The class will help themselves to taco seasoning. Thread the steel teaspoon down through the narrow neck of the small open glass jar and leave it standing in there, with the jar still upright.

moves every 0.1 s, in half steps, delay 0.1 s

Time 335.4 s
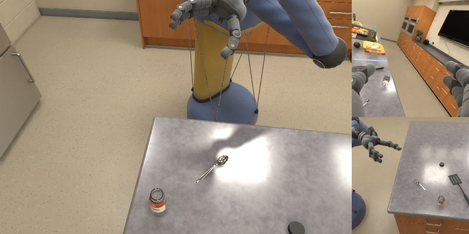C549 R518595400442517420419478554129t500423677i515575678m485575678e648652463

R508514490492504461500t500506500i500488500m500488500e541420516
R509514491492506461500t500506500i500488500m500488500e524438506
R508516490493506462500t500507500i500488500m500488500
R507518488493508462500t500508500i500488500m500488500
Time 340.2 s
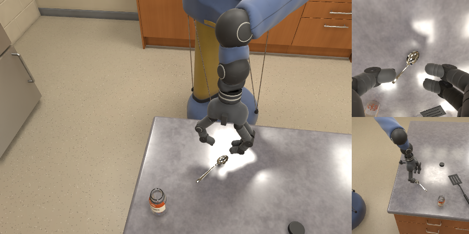C549 R536670364499599483591494459047t500464659i515534660m485534660e619556446

R503524495515536494500
R503524495514536496500
R503524495512536495500
R505522496511534497500
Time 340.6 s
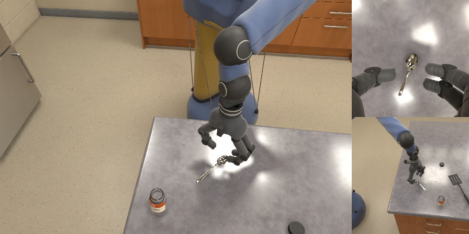C549 R537676363499600494576497436047t500464659i515534660m485534660e612557442

R502518496508530498500
R503512499505524498500
R501506503504516500500
R501502503503508499500
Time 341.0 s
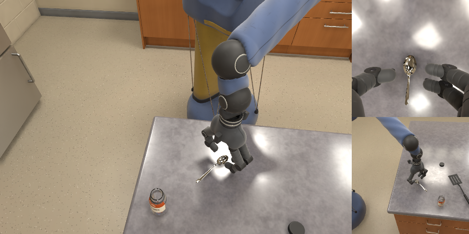C549 R537679362500600500563500423047t500464659i515534660m485534660e608557439

hold
hold
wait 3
R502494505
R502492505
